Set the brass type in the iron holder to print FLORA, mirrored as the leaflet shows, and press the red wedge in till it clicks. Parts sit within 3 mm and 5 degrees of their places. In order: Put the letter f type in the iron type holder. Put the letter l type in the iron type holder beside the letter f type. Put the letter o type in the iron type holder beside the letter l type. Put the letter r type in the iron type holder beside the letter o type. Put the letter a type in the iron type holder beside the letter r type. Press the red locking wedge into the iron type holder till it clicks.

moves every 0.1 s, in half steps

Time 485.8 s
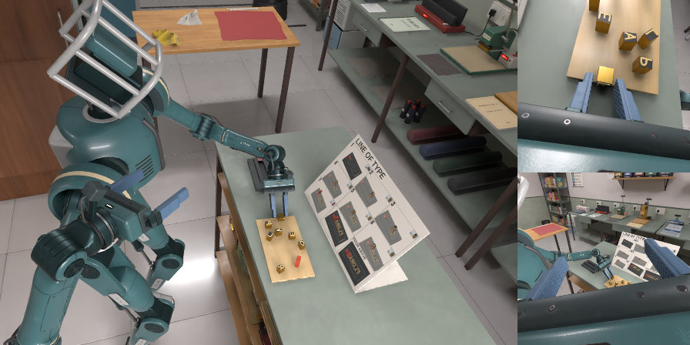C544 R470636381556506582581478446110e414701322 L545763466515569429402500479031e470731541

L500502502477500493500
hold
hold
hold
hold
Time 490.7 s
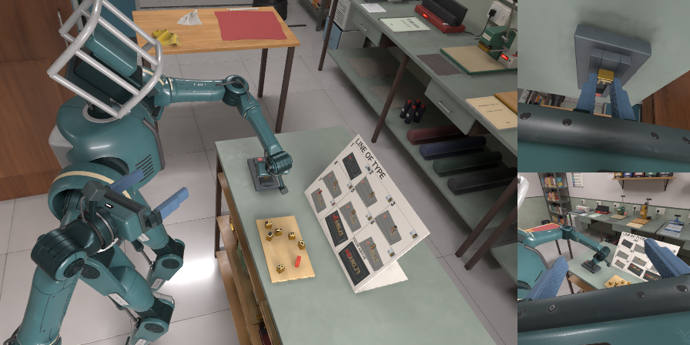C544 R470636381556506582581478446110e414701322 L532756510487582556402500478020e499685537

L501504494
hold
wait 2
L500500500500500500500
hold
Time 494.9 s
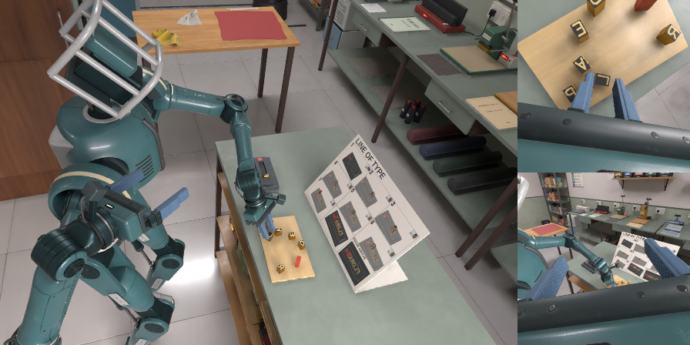C544 R470636381556506582581478446110e414701322 L534759443538590477449500414028e499698528

L500514500
L500506500
hold
hold
L500500502500500500472
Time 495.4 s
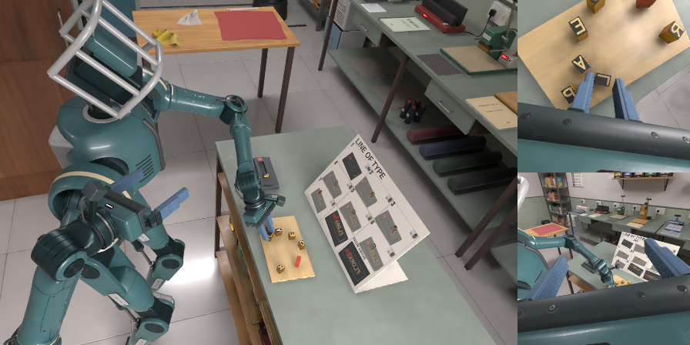C544 R470636381556506582581478446110e414701322 L534760443538590477449500414028e499699528

hold
hold
hold
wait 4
L500494500
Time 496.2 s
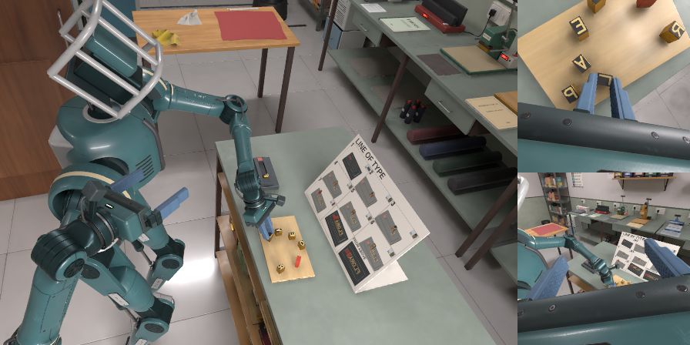C544 R470636381556506582581478446110e414701322 L534760443538590477449500414020e499699528

L500484500
L502462502
L500444508500502500500
L498438526500510500500
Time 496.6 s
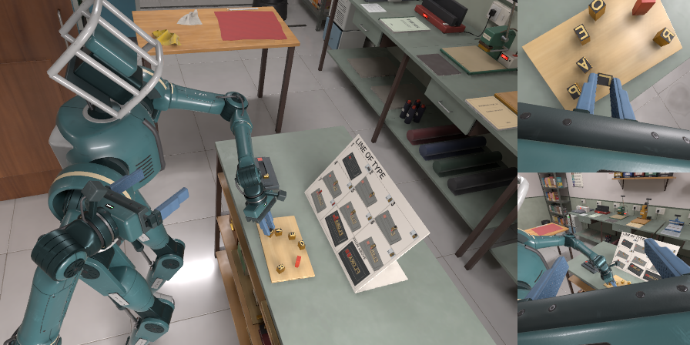C544 R470636381556506582581478446110e414701322 L534753444538590477448500414020e499695530

L497444551500518500500
L497464579500526500500
L497484600500534500500e457470601
L496496612500538500500
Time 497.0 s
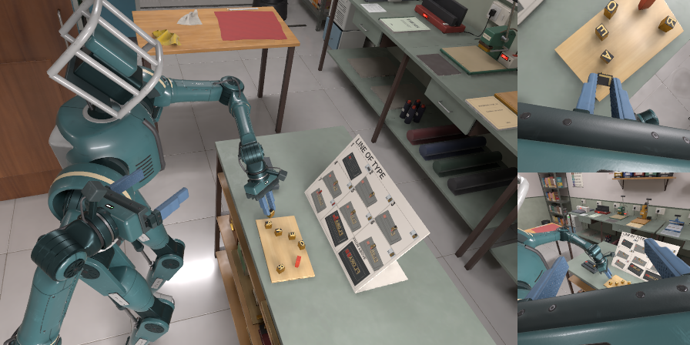C544 R470636381556506582581478446110e414701322 L534745459533590471434500425020e494689547

L496500614500538500500
L494500611502536500500
L494500611502538500500
L496500612500538500500
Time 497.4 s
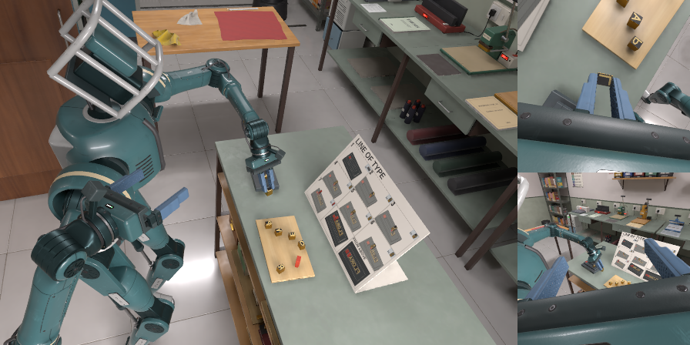C544 R470636381556506582581478446110e414701322 L533745483524590463416500446020e479685566

L496502612500538500500
L494504609502538500500
L494508603502536500500
L497516581500528500500
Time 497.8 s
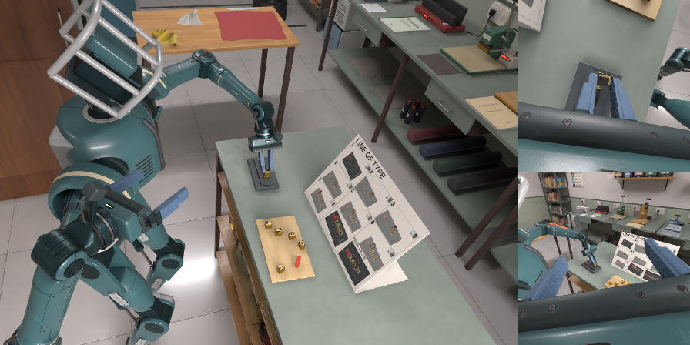C544 R470636381556506582581478446110e414701322 L532746505514590458405500470020e467684575

L498524557500520500500
L498520528
L500512510502504500500
hold
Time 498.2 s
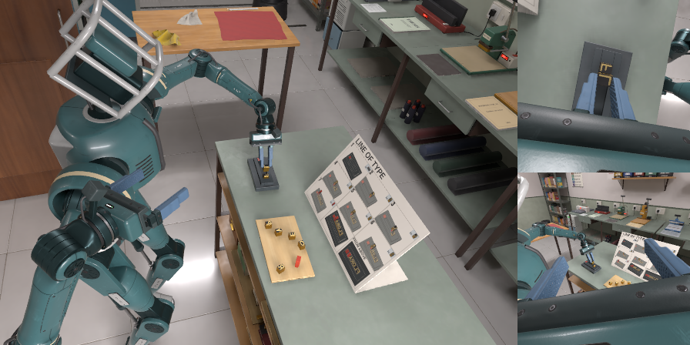C544 R470636381556506582581478446110e414701322 L531750513509590457402500478020e464685577

hold
hold
L500500500
L498504500
L498508500
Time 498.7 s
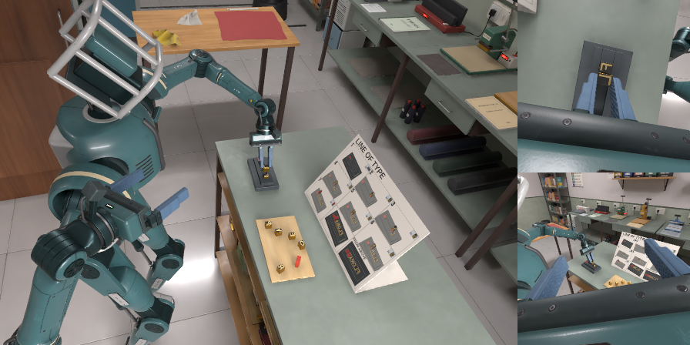C544 R470636381556506582581478446110e414701322 L531751513509590457402500479020e465685577

L498508502
L498508502
L498508502
L500508500
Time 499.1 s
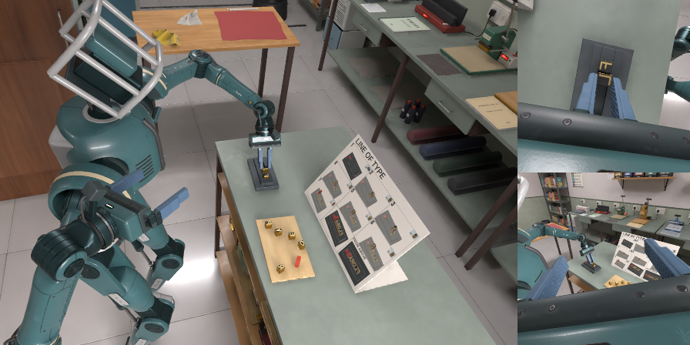C544 R470636381556506582581478446110e414701322 L531752513509590457402500479020e464686577

L500508500
L500510500
L500510500
L500510500
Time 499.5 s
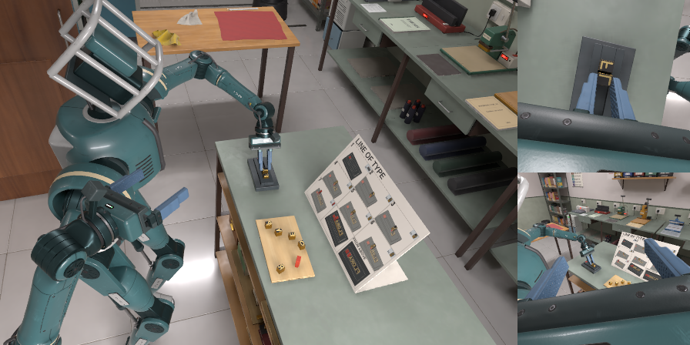C544 R470636381556506582581478446110e414701322 L531754513509590457402500479020e465686576

L500510498
L500510498
L500508498
L500508498e502498498
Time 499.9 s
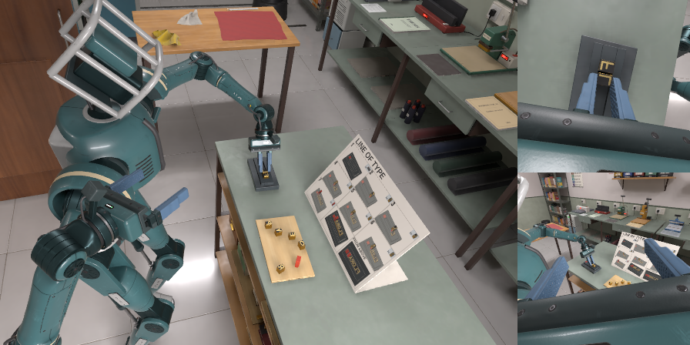C544 R470636381556506582581478446110e414701322 L531756513509590457402500479020e465687576

L501506496e507492497
Le504494499
hold
hold
L500500500
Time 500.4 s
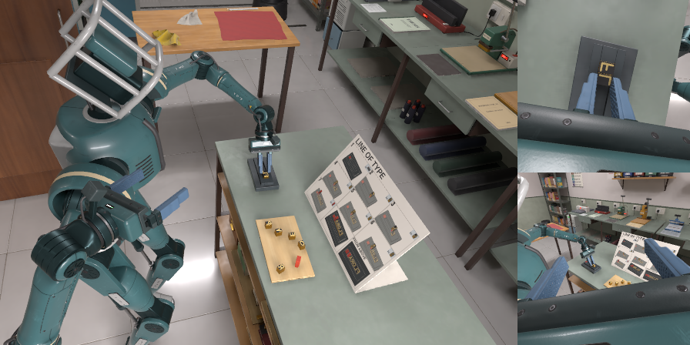C544 R470636381556506582581478446110e414701322 L531757512509590457402500479020e466686576

hold
L500502500500500500511
hold
L500500500
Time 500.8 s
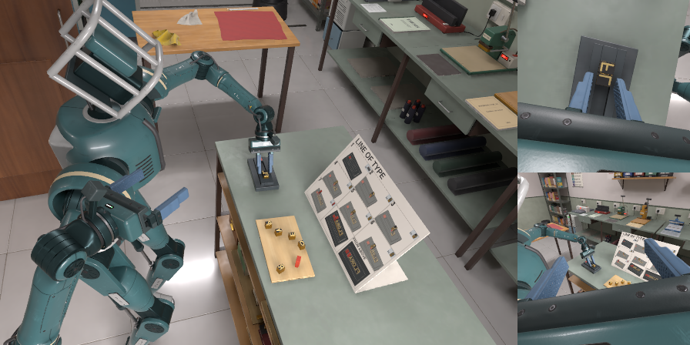C544 R470636381556506582581478446110e414701322 L531757512509590457402500479031e466686576

hold
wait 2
L500494500
L500486498500498500500
L505470489500492500500
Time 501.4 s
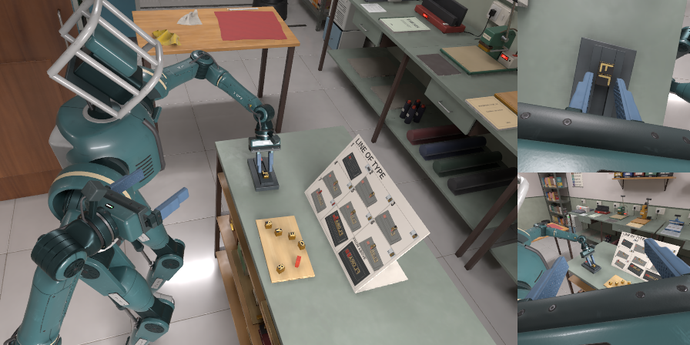C544 R470636381556506582581478446110e414701322 L531755512510590457403500477031e466686576

L510460474500484500500
L522466445500466500500
L532480421500448500500
L538492402498436500500
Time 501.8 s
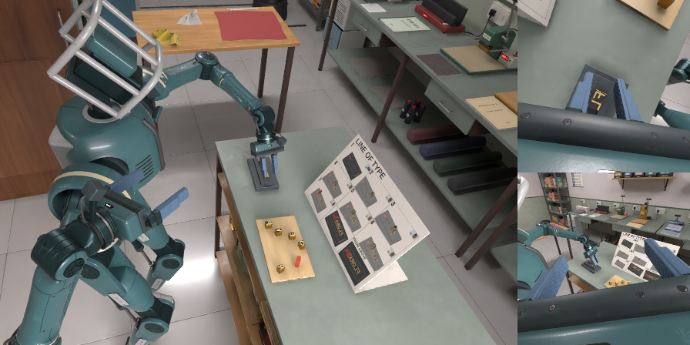C544 R470636381556506582581478446110e414701322 L536749499521590462413500451031e470685573

L541498396498430500500
L542500391498426500500
L543500389500424500500
L543498389500424500500
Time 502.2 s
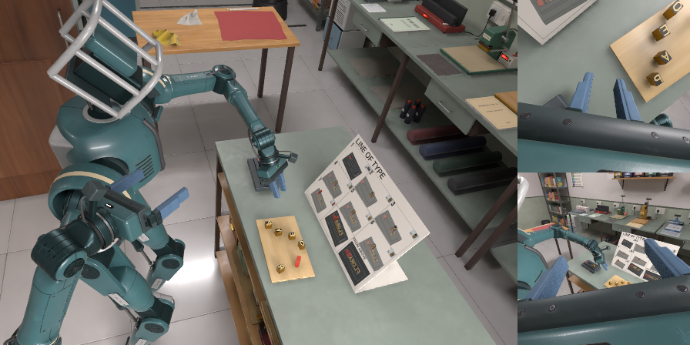C544 R470636381556507582581478446110e414701322 L545749477537590478449500414031e487688557

L541500390498424500500
L541500390498424498500
L541500388500424500500
L542500393500426500500
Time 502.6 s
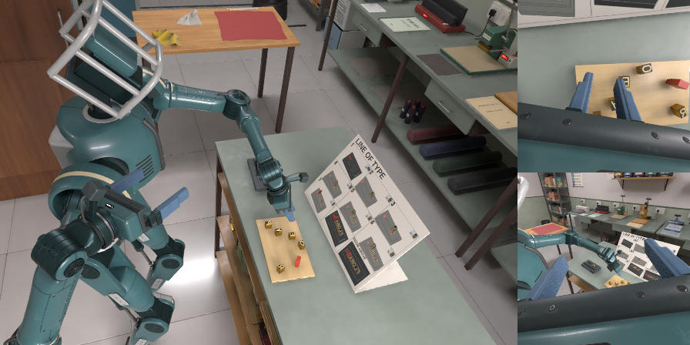C544 R470636381556507582581478446110e414701322 L554749453543590501501500400031e501692527

L539504398500430500500
L530512421500444500500
L519516443500460500500
L510516472500478500500
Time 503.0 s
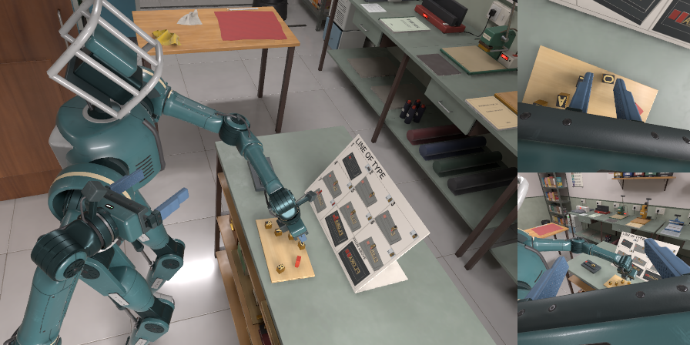C544 R470636381556507582581478446110e414701322 L560751437540590517537500407031e501693495

L505512489
L502506500498498500500
hold
hold
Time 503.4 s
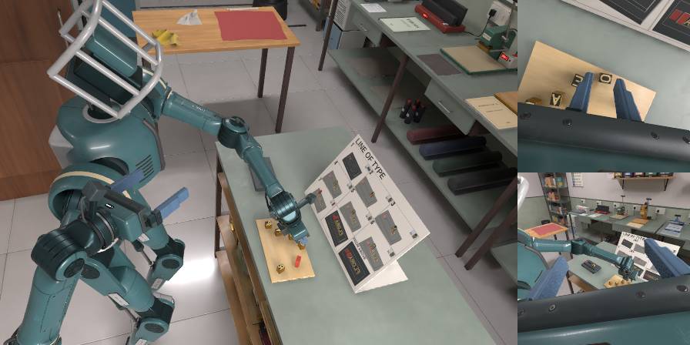C544 R470636381556506582581478446110e414701322 L560752437540590517539500408031e501694492

L500502500
hold
L502508498
L505514497
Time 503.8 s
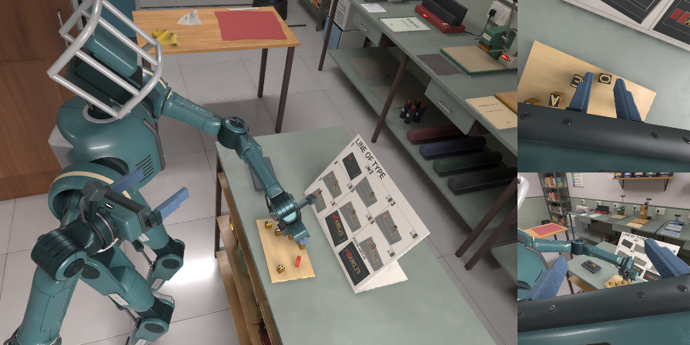C544 R470636381556506582581478446110e414701322 L560753437540590516539500408031e500694492

L505524495502498500500
L505532495
L503530497
L500524500
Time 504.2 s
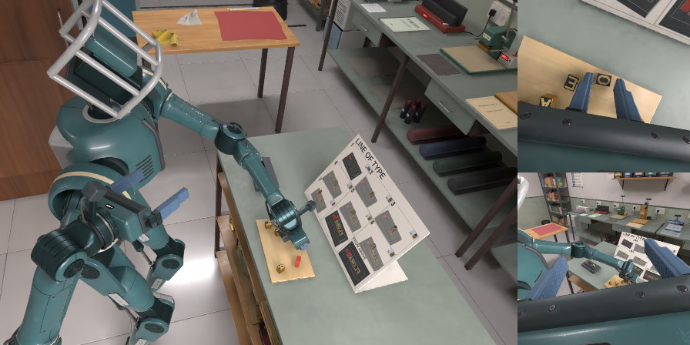C544 R470636381556506582581478446110e414701322 L561759436540590518540500408031e499696488

L500512500
hold
hold
L500500500500500500469
hold
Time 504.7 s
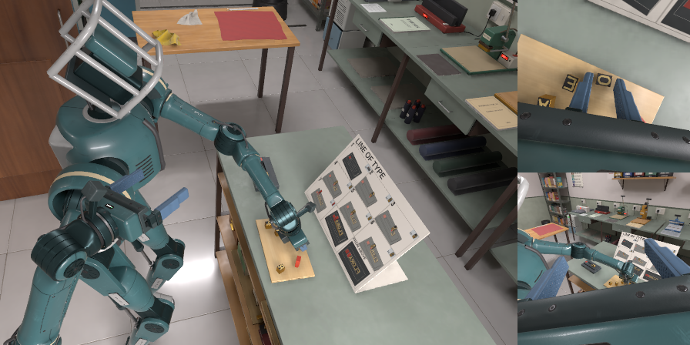C544 R470636381556506582581478446110e414701322 L561760436540590518540500408028e498697488

hold
hold
hold
hold
L500492500
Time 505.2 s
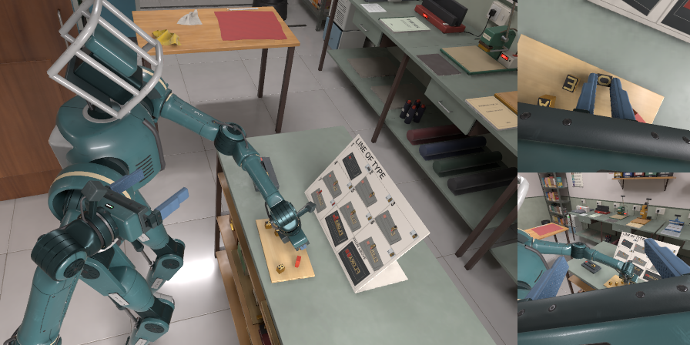C544 R470636381556506582581478446110e414701322 L561760436540590518540500408020e498697488

L500482500
L500462502500502500500
L498446508500506500500
L492440529500518500500
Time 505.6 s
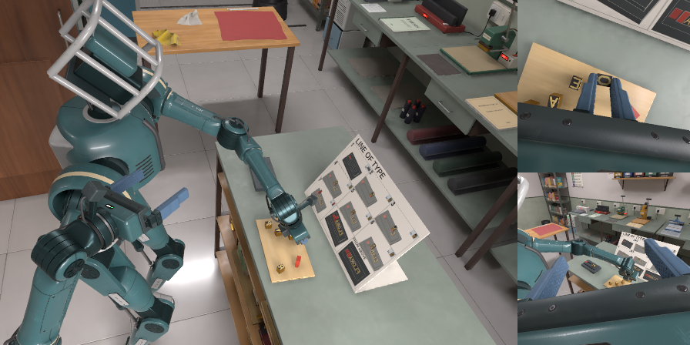C544 R470636381556506582581478446110e414701322 L561751437541590516536500407020e500694491

L481448551498532500500
L472468582500548500500
L464486601500560500500
L457498611502568500500e474490674
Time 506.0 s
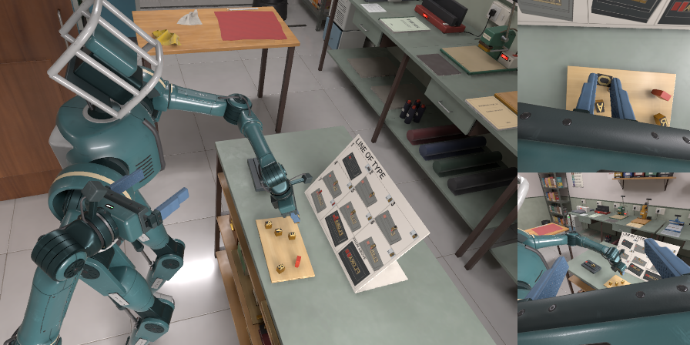C544 R470636381556506583581478446110e414701322 L554745455545590500501500400020e502691519

L455502613502570502500e455486668
L457502611502570502500e439482655
L457502611500570502500
L457502611500570500500
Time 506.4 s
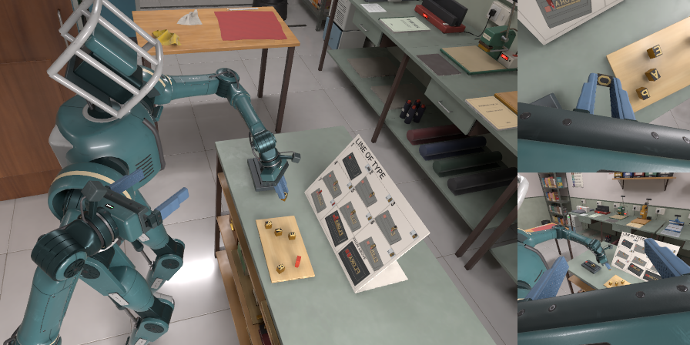C544 R470636381556506582581478446110e414701323 L545745478539590479452500412020e491688552

L457502611500570500500
L457502613502570500500
L457502613502570500500
L458504609500570500500
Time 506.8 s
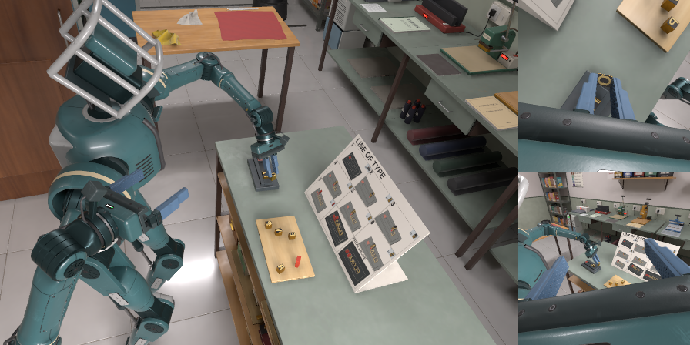C544 R470636381556506582581478446110e414701323 L536746501524590463416500446020e472684572

L461508602500564502500
L470516581500552500500
L477524556502538500500
L489520530502520500500
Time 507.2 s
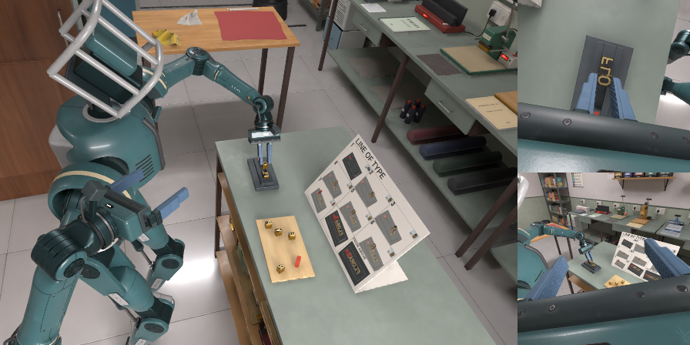C544 R470636381556506582581478446110e414701323 L530749516510590457403500477020e462684578

L495512513
hold
L500502500
hold
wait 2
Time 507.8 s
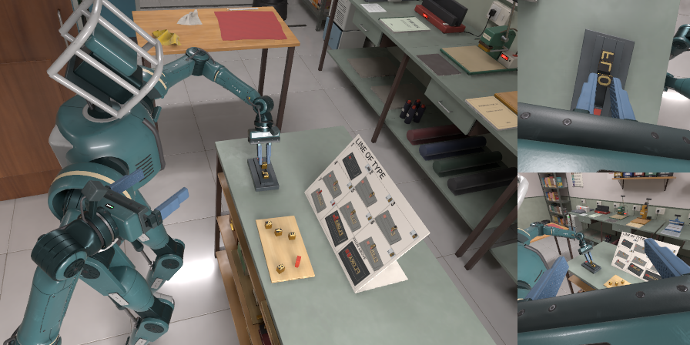C544 R470636381556506582581478446110e414701323 L530750517510590457402500478020e462684578

L500504498
L501508496
L501510496
L500510498
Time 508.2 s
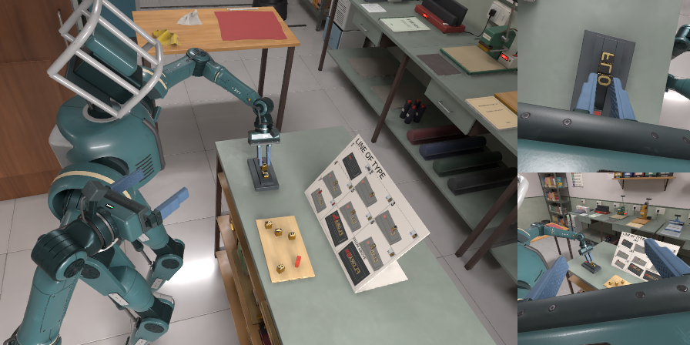C544 R470636381556506582581478446110e414701323 L530752517510590457402500478020e462685578

L500510498
L500512500
L500510500
L500510500
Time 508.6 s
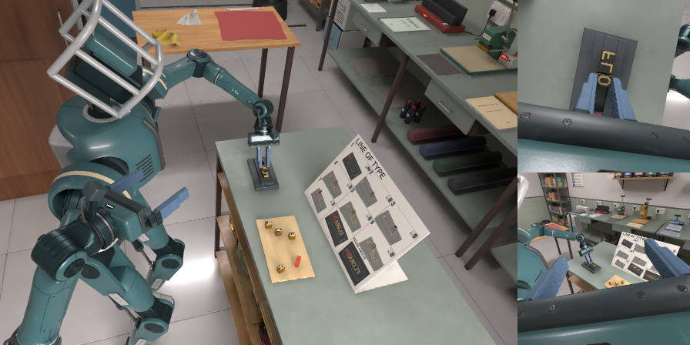C544 R470636381556506582581478446110e414701323 L530754517509590457402500478020e463686578

L500510498
L500510498
L500508498
L500508498
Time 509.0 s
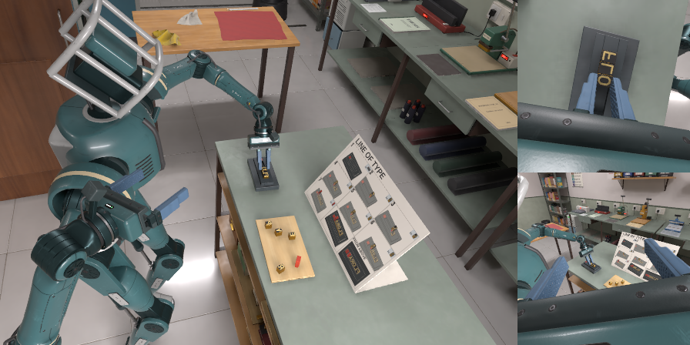C544 R470636381556506582581478446110e414701323 L530756516510590457402500478020e463686577

L500506498
L500504498
hold
hold
L500502498500500500511
